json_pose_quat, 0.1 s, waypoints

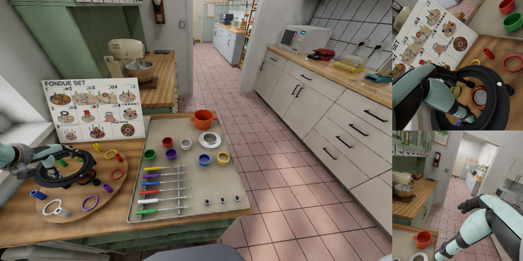R 398 -221 571, 36 41 -84, 91 -33 23, 81, tips 13 -10 103, 18 89 104, 3 90 105. L 427 392 129, -2 6 -100, -99 14 3, 70, tips 9 -1 106, 20 -89 104, 4 -78 106. Base. Head -6 36. Camera 146 -9 520, 72 -9 -69, -11 -99 2
{"right": {"position": [0.398, -0.221, 0.571], "rotation": [0.060, -0.766, -0.575, -0.280], "gripper": 0.081, "thumb": [0.013, -0.010, 0.103], "index": [0.018, 0.089, 0.104], "middle": [0.003, 0.090, 0.105]}, "left": {"position": [0.427, 0.392, 0.129], "rotation": [0.013, -0.656, 0.754, 0.028], "gripper": 0.070, "thumb": [0.009, -0.001, 0.106], "index": [0.020, -0.089, 0.104], "middle": [0.004, -0.078, 0.106]}, "base": [0.000, 0.000, 0.000], "head": [-0.111, 0.634]}

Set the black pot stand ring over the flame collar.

{"right": {"rotation": [0.062, -0.766, -0.576, -0.279]}, "left": {"position": [0.427, 0.392, 0.130], "rotation": [0.013, -0.656, 0.754, 0.029], "gripper": 0.081, "thumb": [0.015, 0.039, 0.086], "middle": [0.002, -0.122, 0.089]}, "base": [0.001, -0.001, 0.000], "head": [-0.106, 0.643]}
